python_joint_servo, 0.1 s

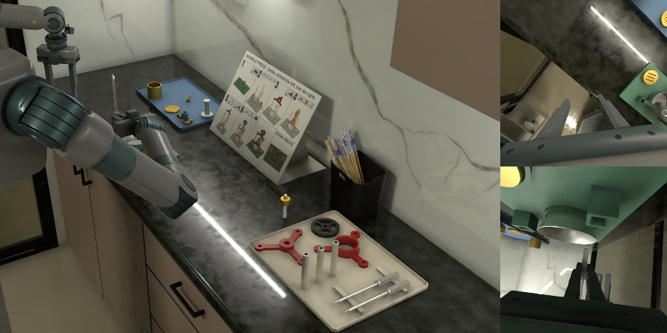R joints 40 11 -63 86 69 -25 150, 622 228 97, 29 92 -26, -95 30 0, 11. L joints 88 64 -98 101 -93 81 -113, 577 440 139, 0 0 -100, 50 -87 0, 67. Torso joints 769. Base. Camera -673 -1359 1140, 67 53 -52, 63 -78 1
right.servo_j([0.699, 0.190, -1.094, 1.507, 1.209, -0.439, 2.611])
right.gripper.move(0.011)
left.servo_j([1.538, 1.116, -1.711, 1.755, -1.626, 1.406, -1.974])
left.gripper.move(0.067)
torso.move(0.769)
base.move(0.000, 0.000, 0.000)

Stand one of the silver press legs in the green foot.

right.servo_j([0.699, 0.189, -1.097, 1.502, 1.214, -0.434, 2.604])
right.gripper.move(0.000)
left.servo_j([1.537, 1.116, -1.711, 1.755, -1.625, 1.405, -1.975])
base.move(0.000, 0.000, 0.001)
